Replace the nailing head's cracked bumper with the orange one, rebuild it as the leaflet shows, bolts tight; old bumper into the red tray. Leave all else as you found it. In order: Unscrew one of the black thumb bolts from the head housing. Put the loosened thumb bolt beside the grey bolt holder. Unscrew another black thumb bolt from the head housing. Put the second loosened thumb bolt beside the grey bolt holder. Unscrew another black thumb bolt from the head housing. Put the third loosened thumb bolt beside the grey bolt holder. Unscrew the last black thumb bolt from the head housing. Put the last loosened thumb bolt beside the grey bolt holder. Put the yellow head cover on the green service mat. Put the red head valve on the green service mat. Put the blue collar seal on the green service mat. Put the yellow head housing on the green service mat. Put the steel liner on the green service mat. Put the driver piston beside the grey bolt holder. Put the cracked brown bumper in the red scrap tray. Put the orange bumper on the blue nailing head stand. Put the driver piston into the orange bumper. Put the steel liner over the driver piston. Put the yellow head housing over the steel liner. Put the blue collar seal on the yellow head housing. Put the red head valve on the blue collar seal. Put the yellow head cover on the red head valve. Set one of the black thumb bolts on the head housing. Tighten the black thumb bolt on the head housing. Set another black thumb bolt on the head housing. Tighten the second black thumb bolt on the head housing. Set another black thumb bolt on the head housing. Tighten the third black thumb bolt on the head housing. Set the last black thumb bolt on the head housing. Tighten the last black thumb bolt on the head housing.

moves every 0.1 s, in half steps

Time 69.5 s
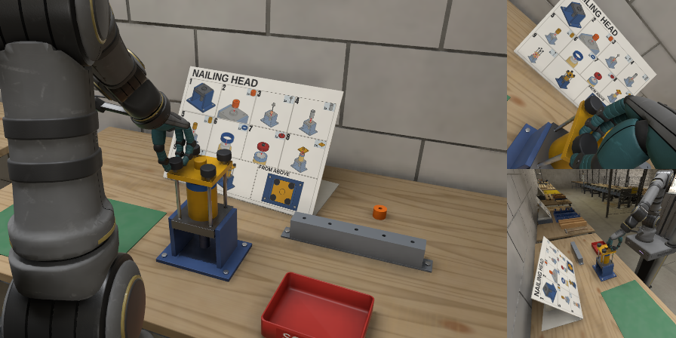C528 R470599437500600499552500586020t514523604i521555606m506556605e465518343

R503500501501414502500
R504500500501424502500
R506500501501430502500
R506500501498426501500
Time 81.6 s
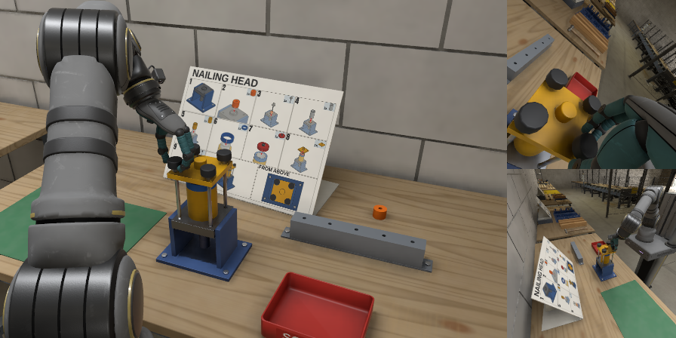C528 R470599437500600500579500439031t513517604i520561605m505561605e461535376

hold
hold
R502500499500498500500t500503500i500497500m500496500
R502500499500496500500t500505500i500495500m500495500
R502498499500492500500m500495500
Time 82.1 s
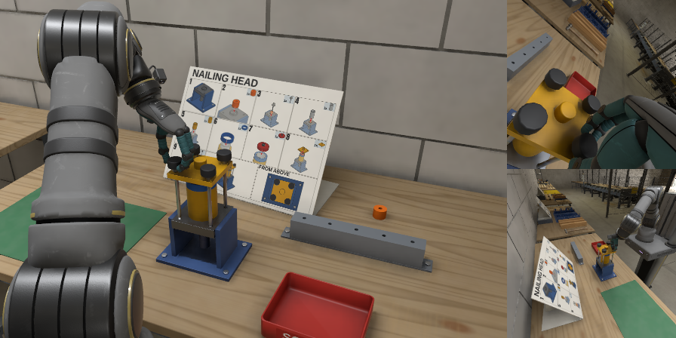C528 R470599437500600500579500439026t513519604i521558605m505558605e461535376

R502498499500484500500t500504500i499495500m500495500
R503498501501462502500t500499500i499499500m500499500
R503500501501436502500t500506499i499497499m500497498
R503500501501406502500t501512497i499494498m500494497
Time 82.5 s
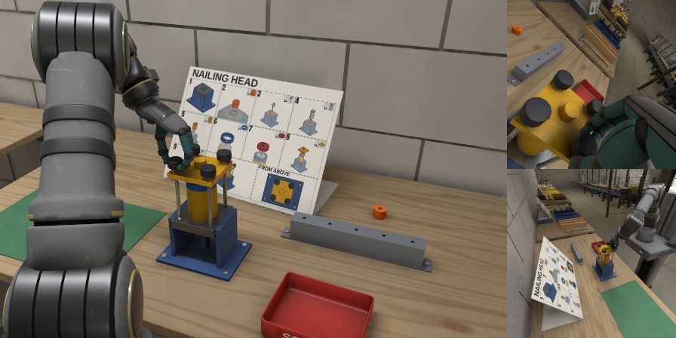C528 R470599437500600500587500450024t513520605i520556606m505557606e461532372

R502498499502384499500t501517496i499492498m500492497
R500498500502372499500
R502498499500368500500t501516495m500492497
R503498501500366500500i499492498
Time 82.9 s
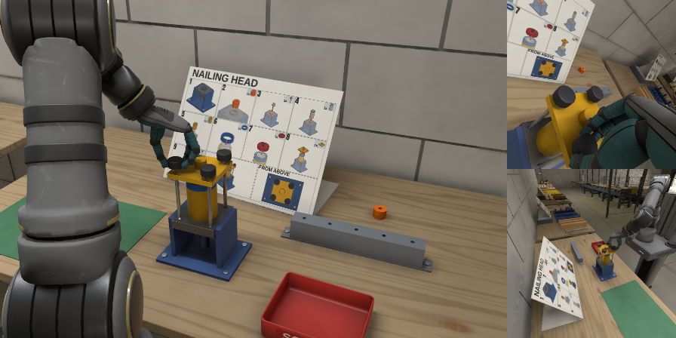C528 R470599437500600500597500525021t513522604i520555605m505556605e463523357

R502498499500368500500
R502498499500376500500
R502500499500388500500
R502500499501400502500
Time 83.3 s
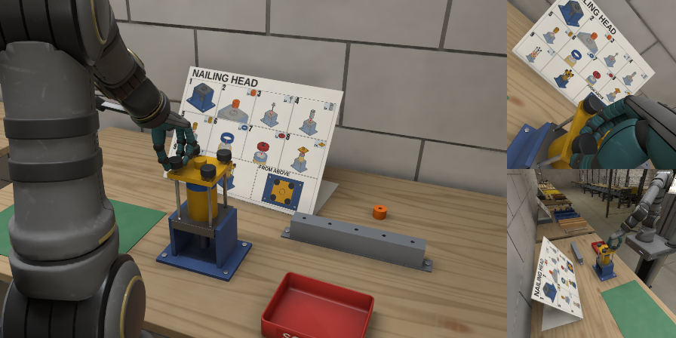C528 R470599437500600499553501585020t514523604i520555605m505556605e465518343

R503498501501414502500
R503498501501424502500t499514496
R503498501501428502500
R503500501499426503500
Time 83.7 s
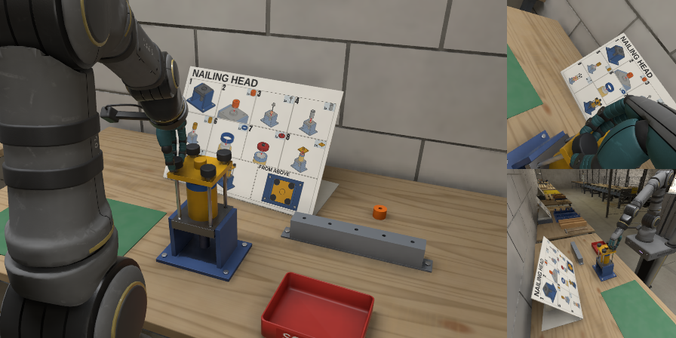C528 R470599437501600500506500600020t513523604i520556605m505556605e467518340

R504500502499420503500
R504498502499414503500
R502498503501402502500
R502498503499388503500
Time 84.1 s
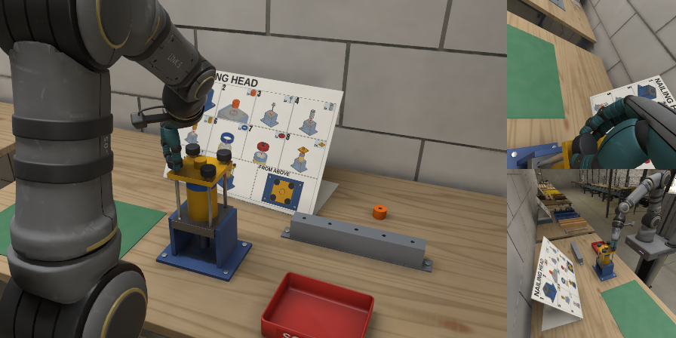C528 R470599437501600499457501590021t513523604i520555605m506556605e470519345

R502498503500374504500
R502498503500366504500
R501498502500364504500
R501498502499364503500
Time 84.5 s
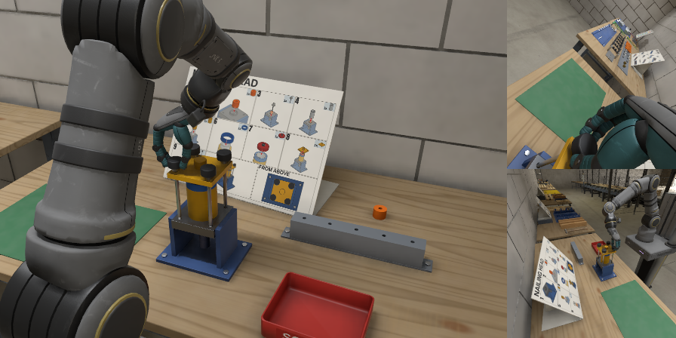C528 R470599437501600501407501535021t513522604i520555605m506556605e479525359

R501498502498364501500
R502498503498364501500
R502498503498376501500
R501498502498392501500
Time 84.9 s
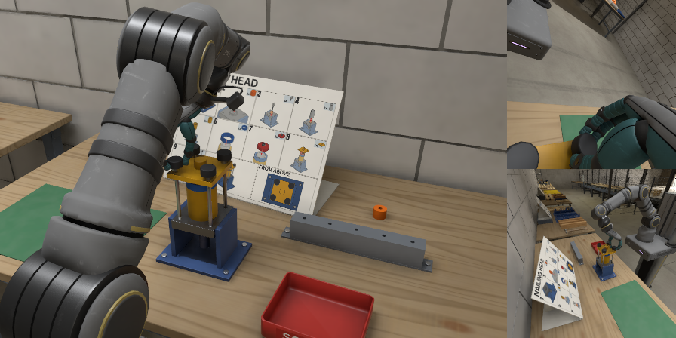C528 R470599437500600501409501458021t513522604i520555605m506556605e483537374

R501498502498424501500
R501498502497456499500
hold
hold
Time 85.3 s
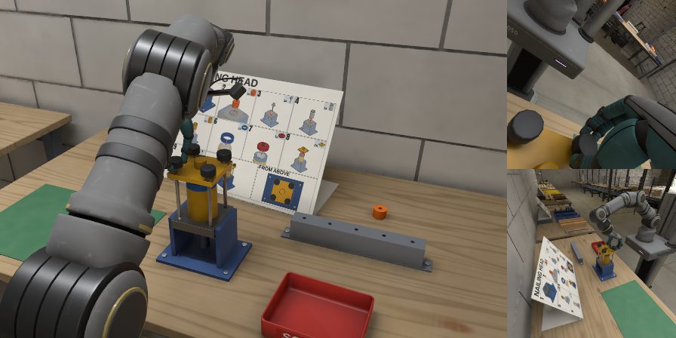C528 R470599437500600500429500429021t513522604i520555605m506556605e481543380

hold
R501498502500514500500t499511497i499494498m500494498
R501498502500534500500t499504499i500498499m500498499
R501498502501572502500t500499500i500501500m500501500
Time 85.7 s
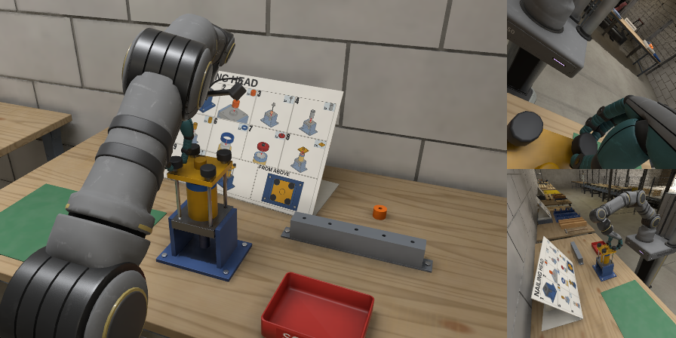C528 R470599437501600500425501434021t513522604i520556605m506556605e482542379

R501498502499606503500t501499500i500501500m500501500
R500498500499630503500t500498500i499502500m500501500
R502498499498640501500t500498500i499502500m500502500
R502498499498644501500t500497500i500503500m500503500
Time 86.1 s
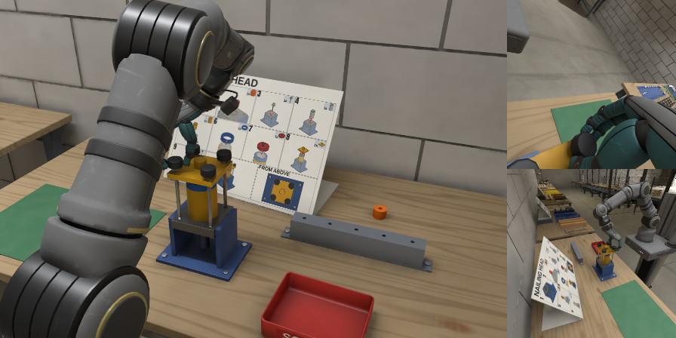C528 R470599437501600500400501496026t513520604i520558605m506558605e483531367

R502498499498644501500
R502498499501644502500i500502500
R503498501501640502500m500501500
R503498501501628502500
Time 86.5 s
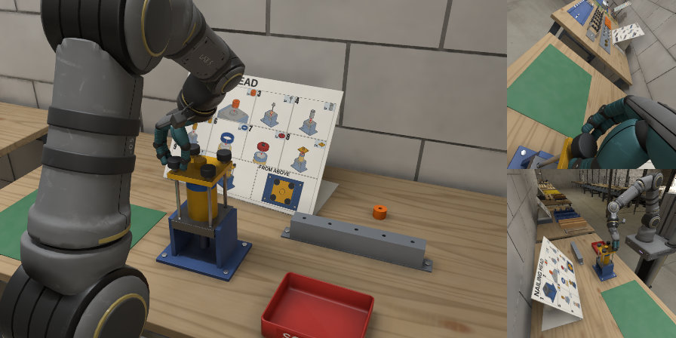C528 R470599437501600499431501573030t513518604i520561606m506561605e474521350

R503498501501614502500
R500498500500600500500
R500498500502588499500
R499498503502580499500
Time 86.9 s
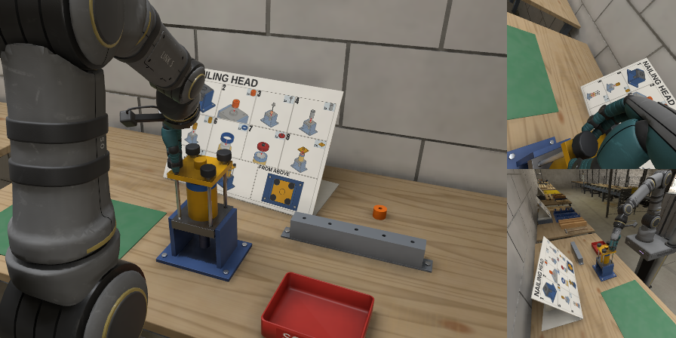C528 R470599436500600499488501599031t513518604i520561606m506561605e468518341

R499498503502574499500
R499498503501576502500
R501498502500582500500
R504496502502592499500
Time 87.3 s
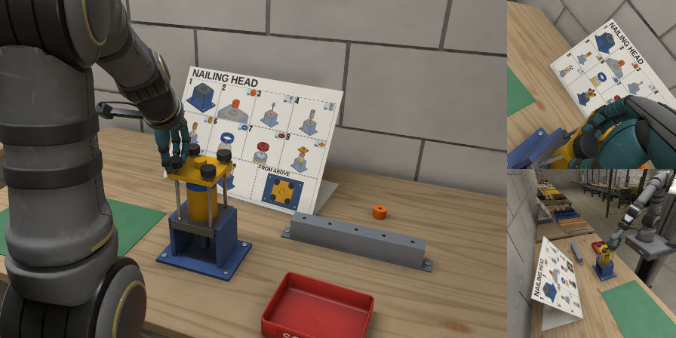C528 R470599436499600499532501595031t513518604i520561606m506561605e466518341

R504496502502602499500
R505498504502618499500
R504498502502632499500
R504500502501640497500
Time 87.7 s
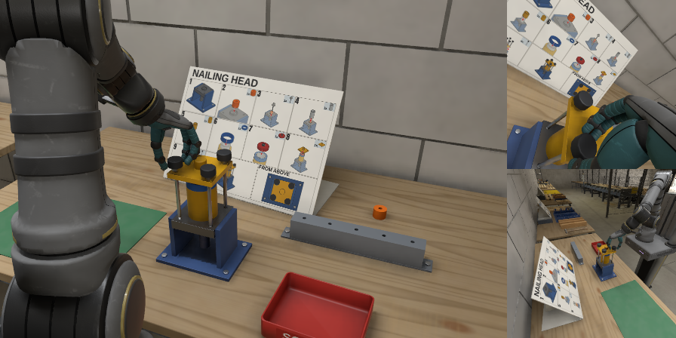C528 R470599437499600500584501555031t513518604i520561606m506561605e465520350

R500500500499642498500
R502502499497642499500
R501502497497636499500
R501502497497618499500
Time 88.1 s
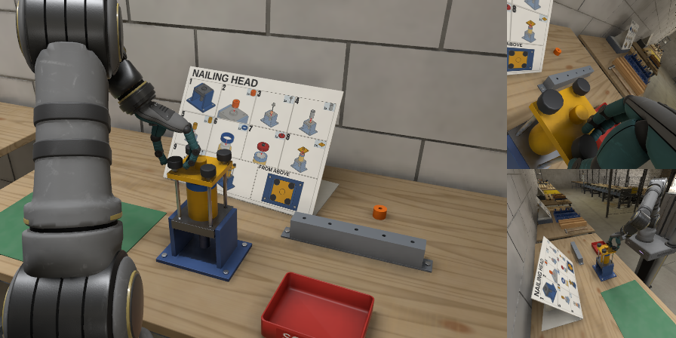C528 R470599437500600501597501474031t513518604i520561606m506561605e462529368

R499500498497588499500
R502500499498552501500
hold
hold
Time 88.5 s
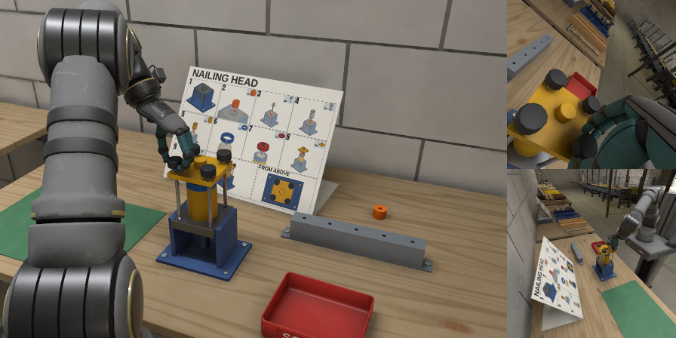C528 R470599437500600500579500438031t513518604i520561606m506561605e461535376

R502500499500500500500
hold
Rt500504500i500495500m500495500
R502498499500498500500t500505500i500494500
R502498499500496500500i500494500m500495500
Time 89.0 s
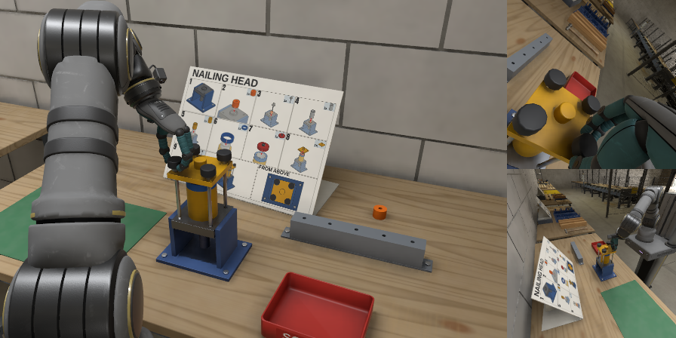C528 R470599437500600500579500438024t513520604i520557606m506557606e461535376

R502498499500490500500t500504500i500494500m500499500
R500500500500478500500t500502499i500498499m500498499
R501500502500454500500t500509498i499495498m499495498
R500500500500428500500t501513496i499494497m499493497
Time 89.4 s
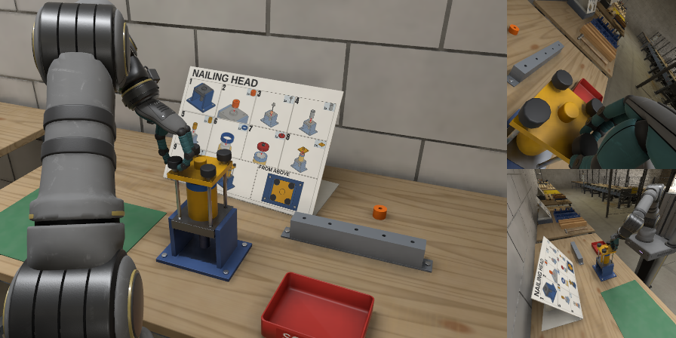C528 R470599437500600500588500453022t513522604i520556605m505557605e461533374

R502498499500400500500t500513497i499493498
R502498499501380502500
R502498499500368500500t500513497m500493498
R502498499500366500500t501515496i499492498m500492498
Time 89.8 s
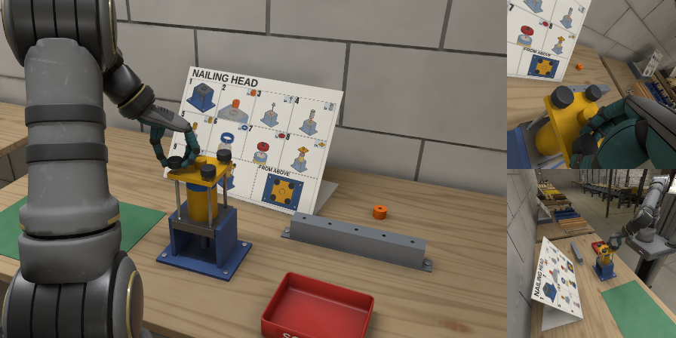C528 R470599437500600500598500522021t513522604i520555605m505556605e462524360

R502498499500366500500t501517495i499491498m500492497
R502498499500370500500
R502498499500380500500
R502500499501392502500
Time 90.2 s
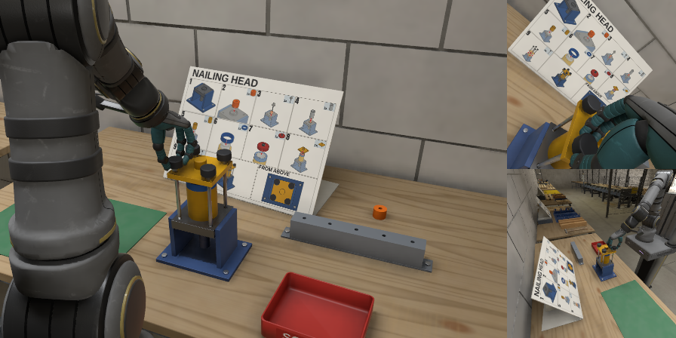C528 R470599437500600499556500583020t514523604i521555605m505556605e465518345

R503500501501404502500
R503498501501416502500
R504498500501426502500
R506500501500430500500
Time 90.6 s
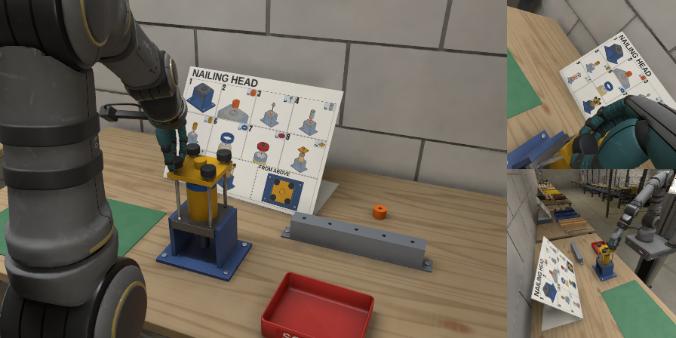C528 R470599437500600500513500599020t513523604i521555606m505556605e466518340

R506500501500424500500
R504500502499418503500
R504498502500412504500
R502498503500398504500
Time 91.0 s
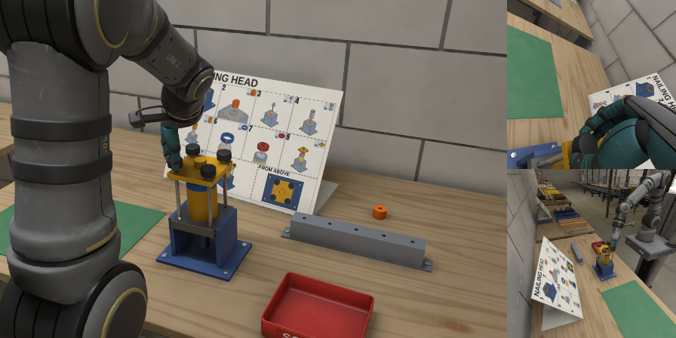C528 R470599437501600500461501592020t514523604i521555606m505556605e469518343

R502498503499382503500
R502498503499370503500t499516495i498490497
R502498503499366503500
R501498502499364503500
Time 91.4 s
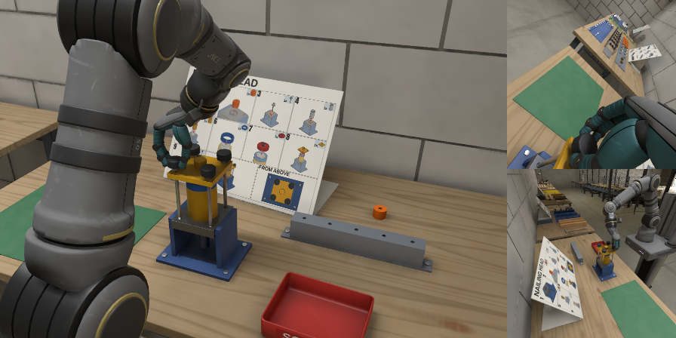C528 R470599437501600500413501548020t514522604i520555605m505556605e477523356

R501498502499364503500
R502498503499364503500
R501496502498366501500
R501494502498380501500
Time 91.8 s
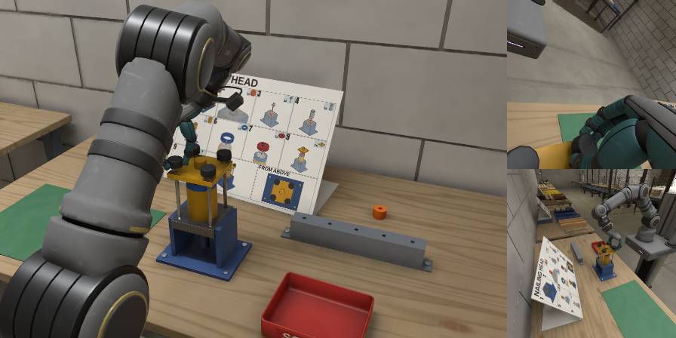C528 R470599437500600501408501461020t514523604i520555605m505556605e483535372

R501494502498400501500
R501496502498434501500
R503498501497466499500
R502498499
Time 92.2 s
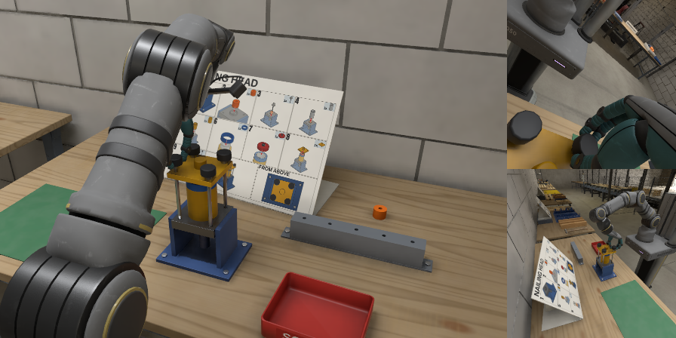C528 R470598437500600500429500430020t512523604i520555605m505556605e481543380

hold
hold
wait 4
R501478497501516502500
R501454497501536502500
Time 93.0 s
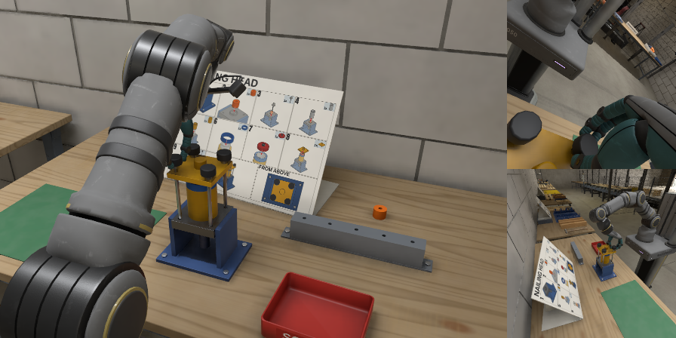C528 R470598437500600500428500431020t512523604i520555605m505556605e481543380

R502420499500566500500
R502396499500586500500
R500380500500602500500
R504376500500606500500
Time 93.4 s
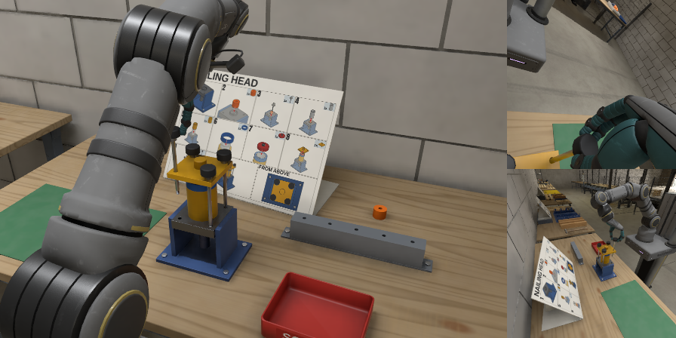C528 R470582437501600500405501470020t512523604i520555605m505556605e482533371

R520386506500604500500
R542404514500598500500
R577434529499590498500
R604460538498582497500
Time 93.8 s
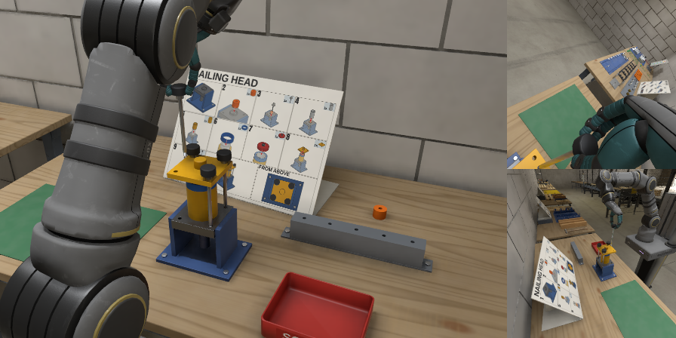C528 R474566438501600500403501523020t512523604i520555605m505556605e480526360

R605482540497566495500
R589494534499550494500
R576506528500542496500
R574516527498540497500
